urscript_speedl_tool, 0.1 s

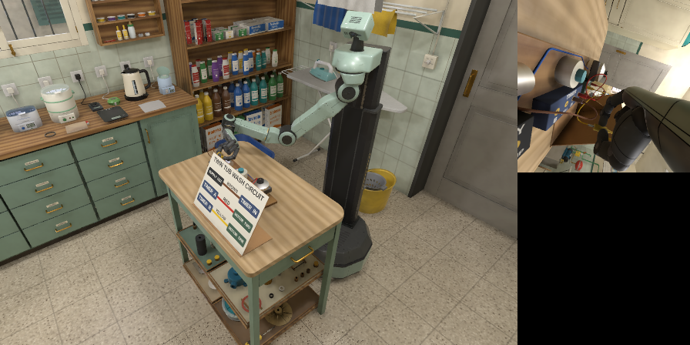R -200 929 1438, -54 31 -78, 80 -9 -59, 0, tips 24 42 129, 31 66 132, 8 55 76, -13 52 67. Base. Camera 1077, -1 58 81, 100 1 0

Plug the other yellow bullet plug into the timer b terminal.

speedl(in_tool([0.062, -0.007, 0.006, 0.00, 0.00, 0.00]), a=5)
rq_move(254)
set_thumb([0.002, -0.013, 0.002])
set_index([0.000, 0.000, 0.000])
set_middle([0.000, 0.000, 0.000])
set_ring([0.000, 0.000, 0.000])
set_base([0.000, 0.000, 0.00])
